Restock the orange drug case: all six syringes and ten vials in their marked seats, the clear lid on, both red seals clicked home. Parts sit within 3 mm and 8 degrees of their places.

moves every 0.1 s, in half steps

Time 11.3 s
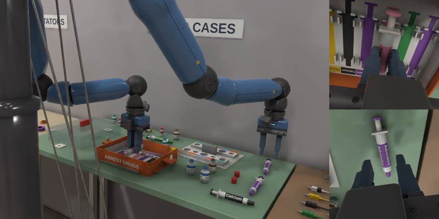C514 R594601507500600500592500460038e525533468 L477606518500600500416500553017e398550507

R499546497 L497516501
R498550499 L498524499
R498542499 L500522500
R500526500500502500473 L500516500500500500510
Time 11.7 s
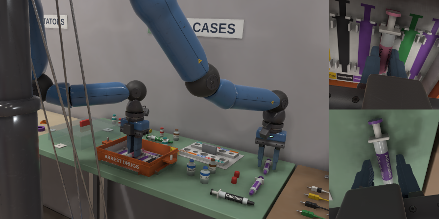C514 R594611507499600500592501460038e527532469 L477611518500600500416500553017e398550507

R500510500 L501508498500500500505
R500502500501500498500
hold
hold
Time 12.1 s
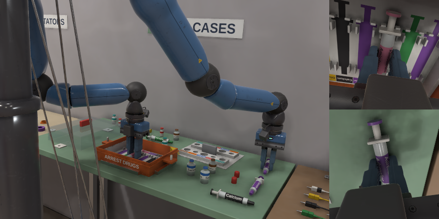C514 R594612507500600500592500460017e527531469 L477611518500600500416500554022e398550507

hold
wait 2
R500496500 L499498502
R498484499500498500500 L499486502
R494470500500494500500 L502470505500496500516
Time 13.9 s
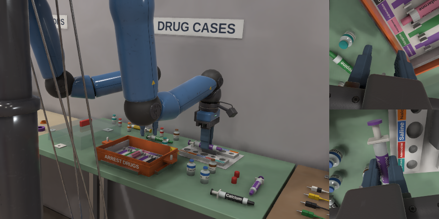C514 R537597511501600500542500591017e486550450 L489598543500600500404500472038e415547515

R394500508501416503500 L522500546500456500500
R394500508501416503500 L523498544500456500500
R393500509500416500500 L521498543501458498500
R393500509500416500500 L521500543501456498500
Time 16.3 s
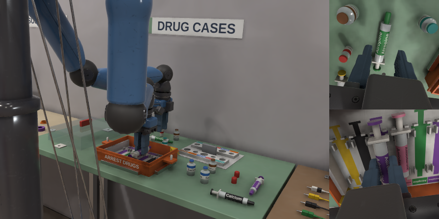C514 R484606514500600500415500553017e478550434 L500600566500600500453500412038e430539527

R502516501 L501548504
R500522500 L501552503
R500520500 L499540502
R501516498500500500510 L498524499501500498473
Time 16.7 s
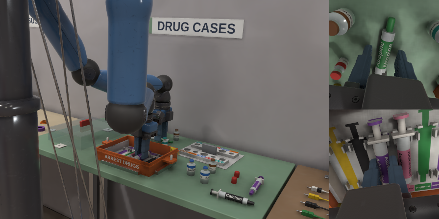C514 R484610514499600500415500553017e478550435 L500611567500600500452500412038e432538529

R500508500500502500505 L498512499
R498502499
hold
hold
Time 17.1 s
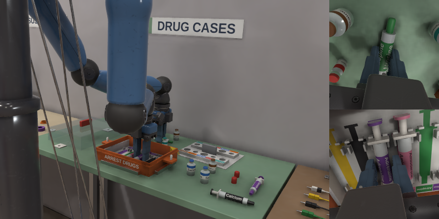C514 R484611514500600500415500553027e478550435 L500612567501600500452500412018e431539528

hold
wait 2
R500496500 L500496500
R500486500 L501486498
R503470499500500500516 L498470495500496500500
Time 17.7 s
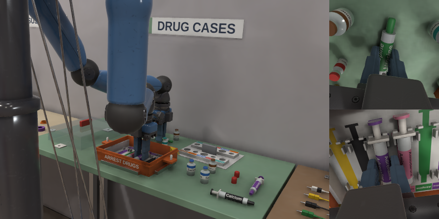C514 R484610514499600500415500553022e478550435 L500611567501600500452500412017e431539528

R510448491500504500500 L491446489500488500500
R520432479500512500500 L484432478500478500500
R539444461500526500500 L475446462499464502500
R560466443498538499500 L466466450499454502500
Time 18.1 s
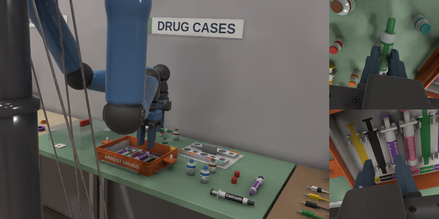C514 R489598510499600500422499562038e477550431 L497599562500600500468500405017e426542524

R576484429498546499500 L464484445500448500500
R585496419500552500500 L462496445500444500500
R588502416499556497500 L460500444498444499500
R589502414499556497500 L460500444498444499500
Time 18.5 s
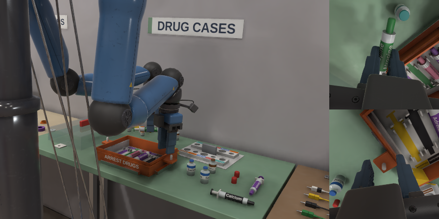C514 R508596493499600500451499587038e469548424 L489597550501600500510500400017e416547517

R588500416499556497500 L460500444497444501500
R590502417498556499500 L460502444497444501500
R591502415498556499500 L462502445500444500500
R591502415499556497500 L462500445500444500500
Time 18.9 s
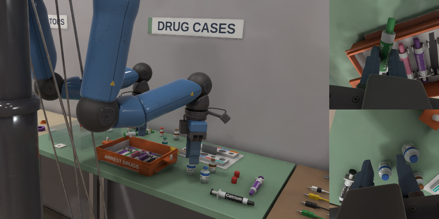C514 R527596475499600501492499600038e462548430 L480597537500600500551500414017e405549511

R590502417499554497500 L462500445498446499500
R590504417496554499500 L465506448498448499500
R581510424496550499500 L471522456499456502500
R569514435498542499500 L478536467499466502500
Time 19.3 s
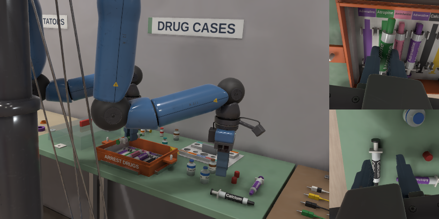C514 R547597458500600501532499595038e470550439 L472599525500600500580500439017e395550507

R550514454498530499500 L488536481498480499500
R531510473498518499500 L494528492498490499500
R513504488498510499500 L497514497
L498504499
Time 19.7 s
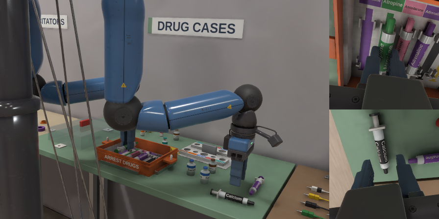C514 R554599451499600500546500589038e476550441 L471605522500600500585500448017e392550506

R501500498
hold
R500504500 L500500500
R496518501 L500504500503504499500
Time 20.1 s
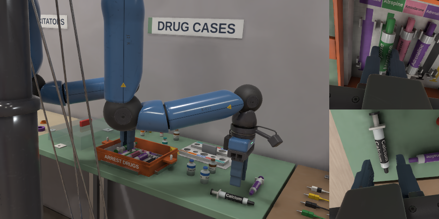C514 R554599450500600500547500588038e476550441 L470605522500600500585500448017e392550506

R492532499 L498510499
R492546499501502498500 L498516499500502500500
R494552498 L497522501
R496542499 L500520500
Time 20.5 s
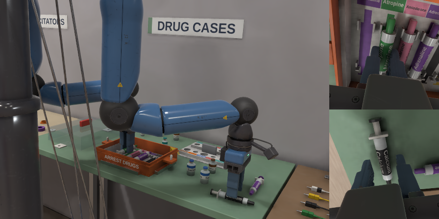C514 R553609450500600500548500588038e473550441 L470609523500600500584500446017e392550506

R500526500500500500473 L500516500500500500510
R500512500 L500508500500500500505
R500502500 L500502500
hold
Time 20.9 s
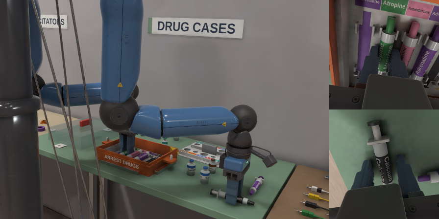C514 R553612450500600500548500588036e473550441 L470611522500600500584500446027e392550506

hold
hold
hold
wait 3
R500496500 L500498500
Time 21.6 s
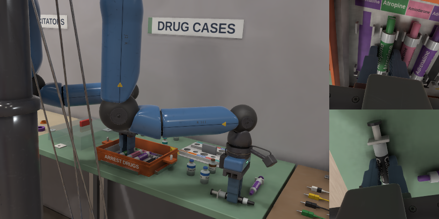C514 R553612450500600500548500588017e473550441 L470611522500600500584500446022e392550506

R500486500 L500486500
R497470503500498500500 L501470504500504500516
R484446516500490500500 L500450519500512500500
R468428531500478500500 L502440537500520500500
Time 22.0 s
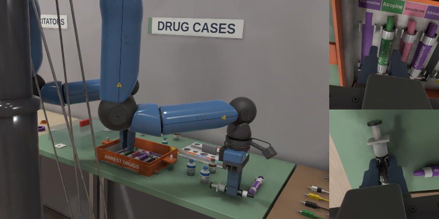C514 R551605452500600500545500589017e472550440 L470605524500600500582500443023e392550506

R446436551500462500500 L505454565500534500500
R427456570499448502500 L506476591500550500500
R413478586501440503500 L508490606502558501500
R407494592501434503500 L509498613502562501500
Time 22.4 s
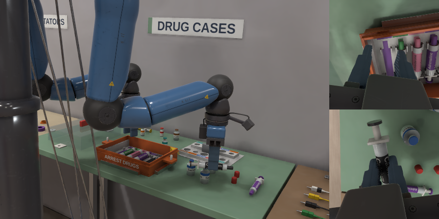C514 R536595466501600500510500600017e464549435 L471598543501600500557499418038e399550509

R404500594502432501500 L510500618502564501500
R404502594502432501500 L510500618502566501500
R406502594501432503500 L508500617502566501500
R406502594501432503500 L510500618502566501500
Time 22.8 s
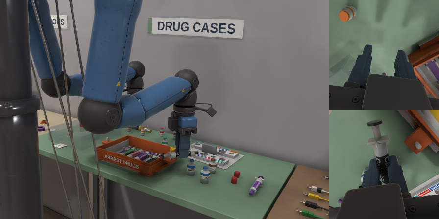C514 R515595487501600499459501591017e466548425 L473598569501600499511499401038e410547520

R407504592501434503500 L510500618502564501500
R408512589501436503500 L510500618502564501500
R423530575501446503500 L510502605502558501500
R442546558501458503500 L507502589502550501500
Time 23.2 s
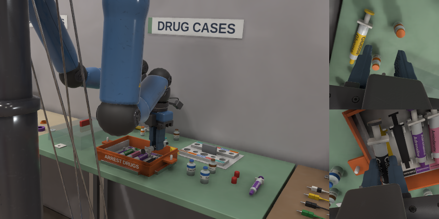C514 R495598505501600499422501563017e475549428 L475598594500600499464499407038e420541536

R465544534502474501500 L504504563502536501500
R482532515502488501500 L505504535503522499500
R494516504 L503502516
R497504501
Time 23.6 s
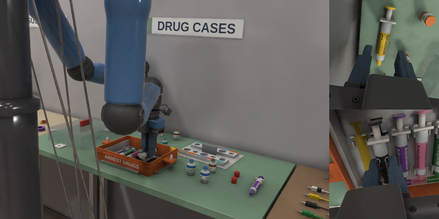C514 R490605510500600500415500552017e477550431 L475599604500600500447500415038e424537543

hold
R500500500
R502502501 L500502500
R502506501 L500516500
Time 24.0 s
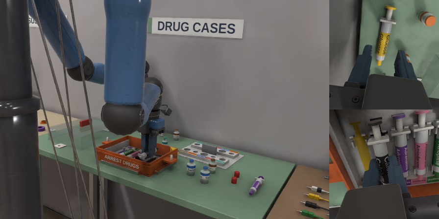C514 R490605510500600500415500552017e477550431 L475599604501600500447500415038e423537543

R502510501500502500500 L500534500
R503516499 L500546500
R501522498 L499552502500502500500
R500522500 L499540502
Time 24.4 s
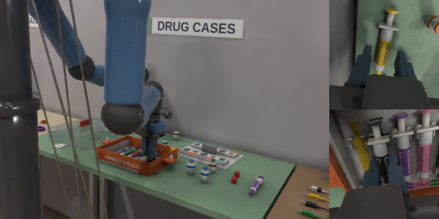C514 R491608510500600500415500553017e477550431 L475607604500600500447500415038e424536544

R500516500500500500510 L500524500500500500473
R500508500500500500505 L501512498
hold
hold
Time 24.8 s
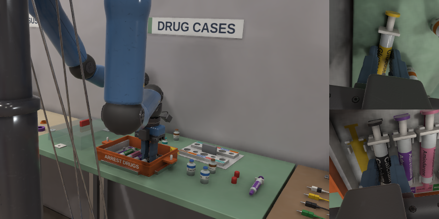C514 R491611510500600500415500553027e477550431 L475612604500600500446500416017e425535545

hold
hold
hold
hold
R498496499 L500496500
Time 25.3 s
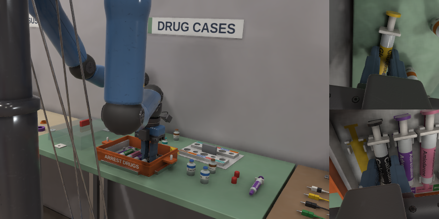C514 R491612510500600500415500553022e477550431 L475612604500600500446500416017e425535545

R498484499 L500484500
R501470498500502500500 L501470498500502500500
R508448496500510500500 L503448486500506500500
R518432491500520500516 L504434470500512500500
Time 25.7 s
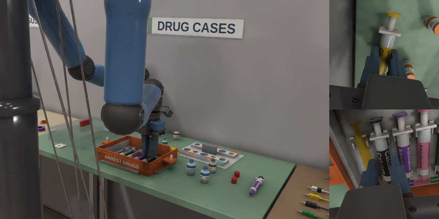C514 R491604510500600500417500556022e477550431 L476605603500600500445500417017e424537543

R536444483500536500500 L509444448500522500500
R552466473500552500500 L514466429499532502500
R564484467498566499500 L518486417499538502500
R571496465498576499500 L520496412500540500500
